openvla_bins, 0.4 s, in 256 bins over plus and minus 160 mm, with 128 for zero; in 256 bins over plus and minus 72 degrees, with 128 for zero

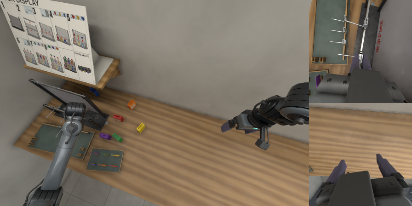R 363 119 526, 0 47 88, 100 6 -3, 94. L -452 85 720, -44 26 86, 31 -86 41, 12. Head 4 62. Camera 826, 0 -47 -88

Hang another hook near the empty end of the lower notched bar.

128 128 128 128 128 128 255 128 131 134 130 128 128 0 128 128
